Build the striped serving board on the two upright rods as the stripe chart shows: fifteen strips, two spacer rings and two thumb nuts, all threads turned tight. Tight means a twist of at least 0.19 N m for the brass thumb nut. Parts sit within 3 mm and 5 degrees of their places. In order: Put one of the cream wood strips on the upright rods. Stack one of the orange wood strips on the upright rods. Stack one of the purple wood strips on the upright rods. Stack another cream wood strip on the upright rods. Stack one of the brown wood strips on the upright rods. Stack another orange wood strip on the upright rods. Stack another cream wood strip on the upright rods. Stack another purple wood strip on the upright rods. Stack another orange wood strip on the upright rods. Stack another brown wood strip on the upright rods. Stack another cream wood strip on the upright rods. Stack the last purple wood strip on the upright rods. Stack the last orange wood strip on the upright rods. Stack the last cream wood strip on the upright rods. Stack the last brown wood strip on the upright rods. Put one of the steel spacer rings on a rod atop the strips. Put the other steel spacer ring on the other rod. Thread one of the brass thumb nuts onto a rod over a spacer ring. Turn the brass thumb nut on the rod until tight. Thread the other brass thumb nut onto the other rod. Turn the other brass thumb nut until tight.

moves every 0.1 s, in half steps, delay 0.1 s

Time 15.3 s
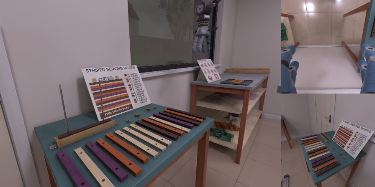C513 R605481494500600501427500432126t518426647i518574647m482574647r482426647e645373421

hold
R503500496t500504500i500496500m500496500r500504500
R511500489t500507500i500493500m500493500r500507500
R511500489t500510500i500491500m500491500r500509500
Rt500510500i500490500m500490500r500510500
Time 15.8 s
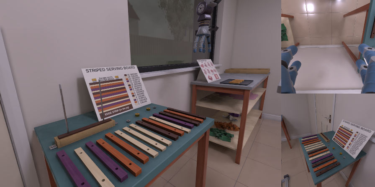C513 R607481493500600501427500432120t518432647i518568647m482568647r482432647e646373420

R502500500t500508500i500490500m500490500r500510500
Rt500506500i500490500m500490500r500510500
Rt500505500i500489500m500489500r500511500
Rt500506500i500489500m500489500r500511500
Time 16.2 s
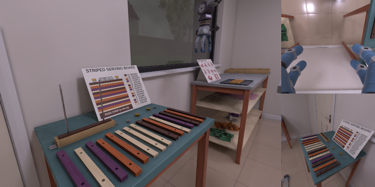C513 R607481492500600501427500432096t518443647i518555647m482555647r482445647e647372420

Rt500507500i500489500m500489500r500511500
Rt500507500i500489500m500489500r500511500
Rt500508500i500489500m500489500r500511500 B500504502
Rt500508500i500489500m500489500r500511500 B500511505
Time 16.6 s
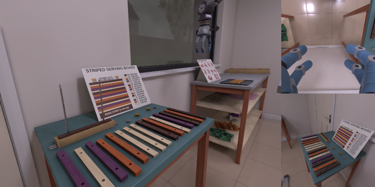C513 R607481492500600501427500431071t518452647i518540647m482540647r482460647e646372419

R498500498t500509500i500489500m500489500r500511500 B500521509
Rt500508500i500489500m500489500r500511500 B500531513
Rt500509500i500488500m500488500r500512500 B501540516
Rt500510499i500494499m500494499r500506499 B501548520
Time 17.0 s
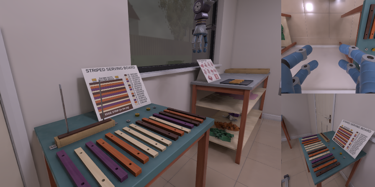C513 R593481480500600501430500429047t518463647i518527647m482527647r482473647e635372409

Rt500511500i500494500m500494500r500506500 B502555523
Rt500511500i500497500m500497500r500503500 B504561525
Rt500502500i500495499m500495499r500505499 B504565527
Rt500512496i500481493m500481493r500519493 B505568528
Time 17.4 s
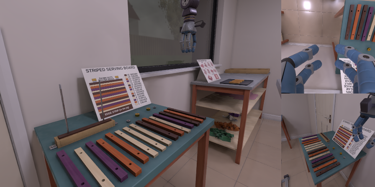C513 R568481459500600501434500425030t518475647i518521647m482521647r482478647e618372394

Rt500503500i500501500m500501500r500500499 B508569529
Rt500506499i500496499m500496499r500504499 B510569529
Rt500498502i500509503m500509503r500491503 B511568529
Rr500494502 B511566528
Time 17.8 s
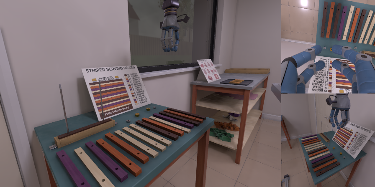C513 R535481429500600501441501419018t518481646i518515645m482515645r482485644e591372368

Rt500498501 B512561526
B513555523
B512549521
B510542518
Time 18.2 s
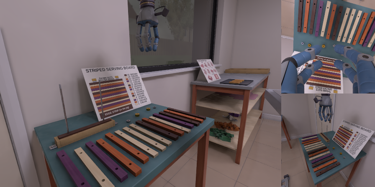C513 R507481402500600501447501415025t518479647i518520646m482520646r482480646e566372344

B509534515
B507524511
B505515507
hold
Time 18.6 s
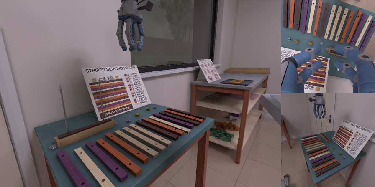C513 R492481387500600501451501413025t518479647i518520647m482520647r482480646e552372330

hold
hold
hold
hold
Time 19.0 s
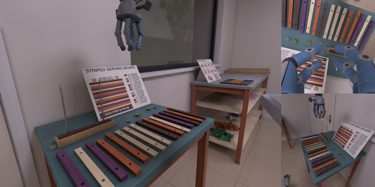C513 R492481386500600501451500413025t518479647i518520647m482520647r482480646e551372329

R508510485500506500500
R518522469498512500500
R532536449498520498500
R538548437500524498500
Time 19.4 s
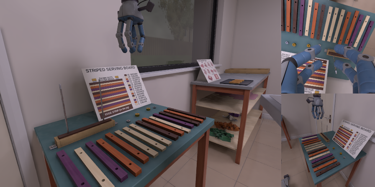C513 R494484382500600500446500416025t518479647i518520647m482520647r482480646e552372328

R541550430500526500500
R540546434500526500500
R531536447500520500500
R522524465500514500500
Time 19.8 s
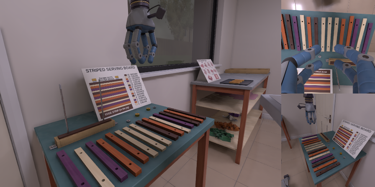C513 R503494368500600500431500428025t518479647i518520647m482520647r482480646e555369322

R510512483
R503504494
hold
hold
hold
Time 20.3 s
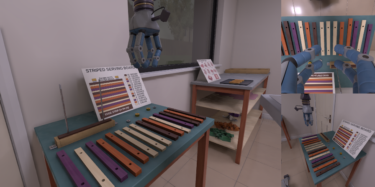C513 R505497365500600500428500431025t518479647i518520647m482520647r482480646e556368321

hold
R498522502
R497548504
R495576505
R495594505
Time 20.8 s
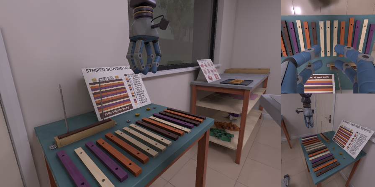C513 R504506365500600500428500431025t518479647i518520647m482520647r482480646e550372326

R493606507
R493610509
R493612507
R493610507
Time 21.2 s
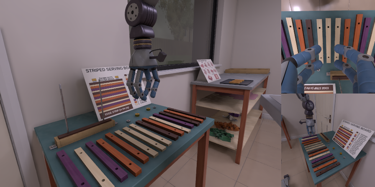C513 R502529367500600499428500431025t518479647i518520647m482520647r482480646e535383339

R493606507
R495598507502502500500
R496576503
R498550500
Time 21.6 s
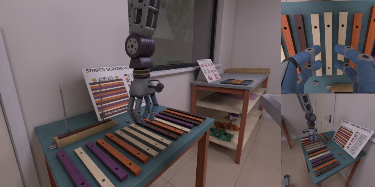C513 R501550368501600500427501431025t518479647i518520647m482520647r482480646e523398348

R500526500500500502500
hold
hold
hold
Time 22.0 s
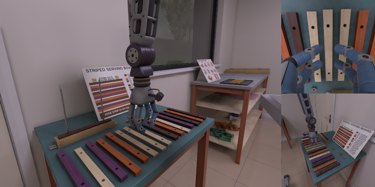C513 R501553368500600500428500431025t518479647i518520647m482520647r482480646e522400350

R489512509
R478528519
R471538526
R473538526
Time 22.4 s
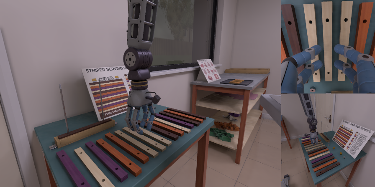C513 R498557371500600500427500431025t518479647i518520647m482520647r482480646e520403352

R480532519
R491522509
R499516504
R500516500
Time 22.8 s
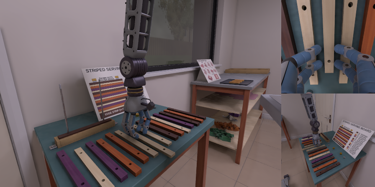C513 R494563374500600500427500431025t518479647i518520647m482520647r482480646e516410355

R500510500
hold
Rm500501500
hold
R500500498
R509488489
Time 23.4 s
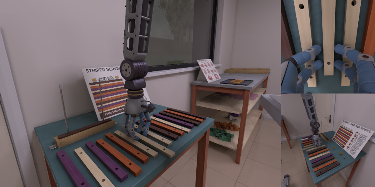C513 R494564374500600500427500431025t518479647i518521647m482521646r482480646e516412356

R519476477
R528484468500502500500
R532504466
R521516477
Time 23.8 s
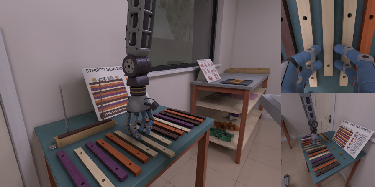C513 R498561370500600500427500431025t518479647i518521647m482521646r482479646e517408354

R509518491
R502512498
R500504500
hold
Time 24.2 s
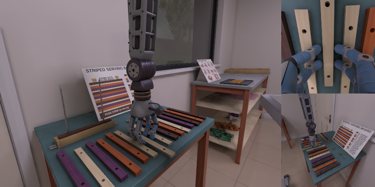C513 R501564367500600500427500432025t518479647i518520647m482521646r482479646e516409354

hold
Rt500504500i500497500m500497500r500503500
Rt500505500i500495500m500496500r500504500
Rt500505500m500496500r500504500
Rt500501500i500499500m500499500r500501500
Rt500508497i500489496m500490496r500510496
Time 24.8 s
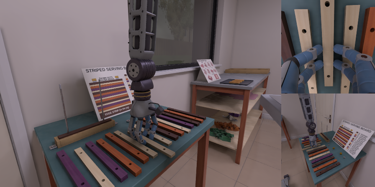C513 R501564367500600500427500432020t518483647i518518647m482518646r482482647e516409354

Rt500515493i500479490m500480491r500520491
Rt500519491i500473487m500475488r500525488
hold
Rt500517492i500475488
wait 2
R500480500
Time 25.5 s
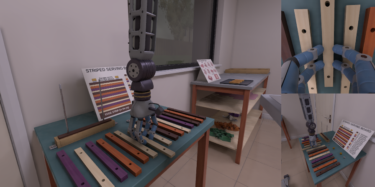C513 R501564367500600500427500432016t518485646i518517646m482516645r482484645e516410354

R496456501500502500500
R484432502500514500500
R468420504500528500500
R450414506500542500500
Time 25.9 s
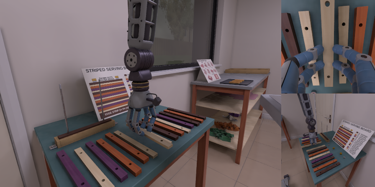C513 R498554367500600500422500437016t518485646i518517646m482516645r482484645e519403351

R439414508500552498500
R433416509500558498500
R433418509500558500500
R432418507500558500500
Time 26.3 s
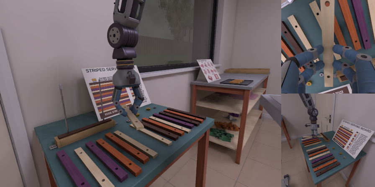C513 R486536369500600500404501471016t518485646i518517646m482516645r482484645e524393341

R432418507500560500500
R431416509500560500500
R433418511500558500500
R431418509500558500500
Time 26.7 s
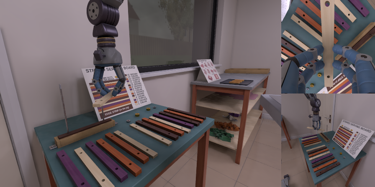C513 R471518371500600500401500514016t518485646i518517646m482516645r482484645e526388335

R429422509500560500500
R422430508500560500500
R416444509500558500500
R419476511500548500500
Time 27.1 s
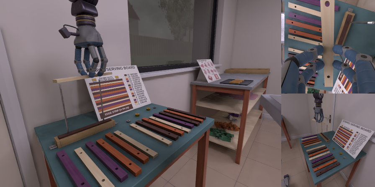C513 R455502372501600500417500555016t518485646i518517646m482516645r482484645e524388332

R431508509500534502500
R458528505500518502500
R484530502
R496518501
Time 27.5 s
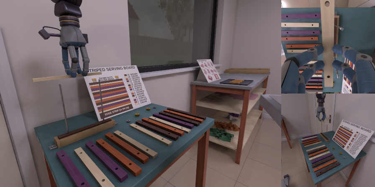C513 R443503374500600500430500572016t518485646i518517646m482516645r482484645e516395334

R500506500500500500500
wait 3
R500500500
R501500508
R505502522
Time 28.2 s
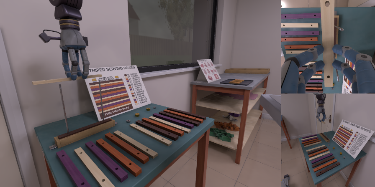C513 R443505374500600500430500572016t518485646i518517646m482516645r482484645e515396335

R509502539
R511504551
R508506549
R507508537500502500500
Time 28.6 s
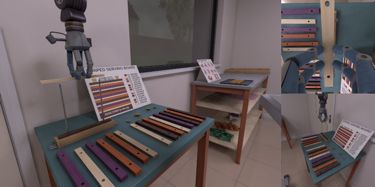C513 R445505381500600500430500572016t518485646i518517646m482516645r482484645e516398338

R505508520
hold
R500502502
hold
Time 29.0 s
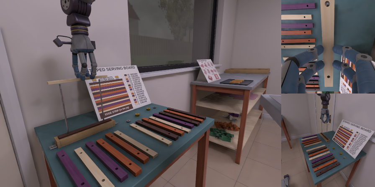C513 R446507387500600500431500572016t518485646i518517646m482516645r482484645e515400341

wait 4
R502504500
R502508500
R500510500
R500512500500500502500
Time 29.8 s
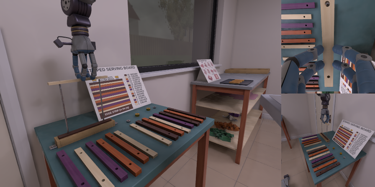C513 R446508387500600500431500572016t518485646i518517646m482516645r482484645e515400342

R502512500501500506500
R504510499501500510500
R504510499501500508500
R502512500501500504500
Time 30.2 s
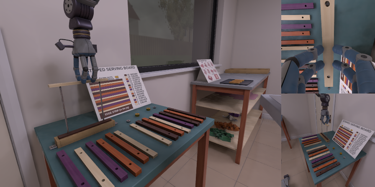C513 R446510387496600500431497572016t518485646i518517646m482516645r482484645e516400342

R500514500
R500512500
R500512500
R500510500
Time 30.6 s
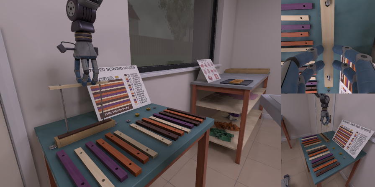C513 R446513387495600501431496572016t518485646i518517646m482516645r482484645e516400342

R500508500
hold
hold
hold
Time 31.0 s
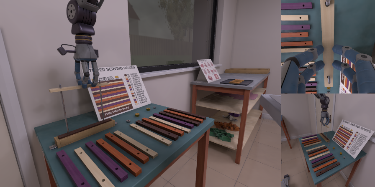C513 R446515387495600501431496572016t518485646i518517646m482516645r482484645e516401342

hold
R498520500499500494500
R498542500498500488500
R496562501
R500564500
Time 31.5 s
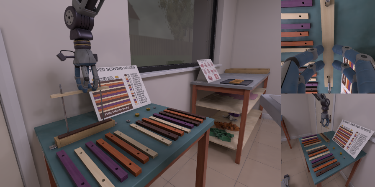C513 R446520387500600500431500572016t518485646i518517646m482516645r482484645e513404344

R500570500
R502570500
R500570500
R500568500
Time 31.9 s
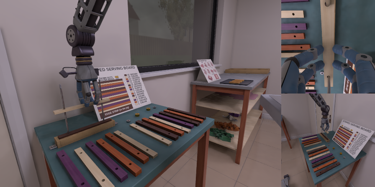C513 R446535387500600500431500572016t518485646i518517646m482516645r482484645e508412346

R500570500
R502568500
R502562500
R500550500
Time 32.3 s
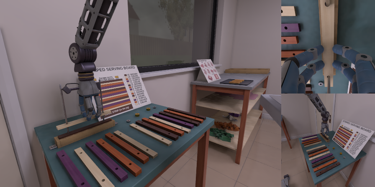C513 R446550387500600500431500572016t518485646i518517646m482516645r482484645e504421349

R500534500
R500522498
hold
hold
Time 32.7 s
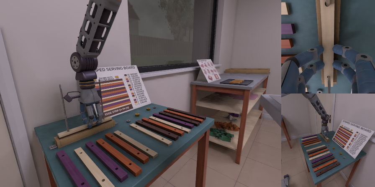C513 R446556387500600500431500572016t518485646i518517646m482516645r482484645e502427350

R500500500
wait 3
Rt500515494i500478491m500480492r500520492
Rt500506498i500490497m500491497r500508497
Rt500499500i500500501m500500501r500500501
Ri500501500m500501500r500499500
hold
Rt500500499i500500499m500500499r500500499
Rt500499499i500501499m500501499r500499499
Rt500499500
hold
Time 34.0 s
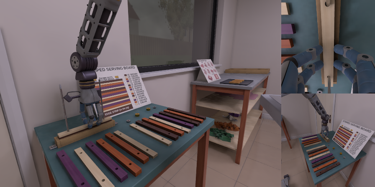C513 R446556387500600500431500572022t518482645i518520646m482519645r482482645e502427350

R500486500
R502466498
R519454479t500499500
R543458458500502498500t500498500i500500501m500500501r500499501
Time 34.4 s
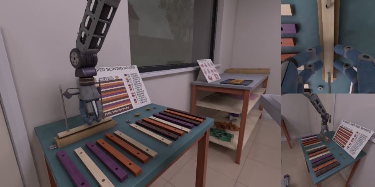C513 R447551386500600500431500572022t518482646i518520645m482519645r482481645e503424350

R554470449500520498500i500501501m500501501r500498501
R554486451500540500500t500499501
R547498460500554500500t500499501m500501501r500499501
R541500471500558500500
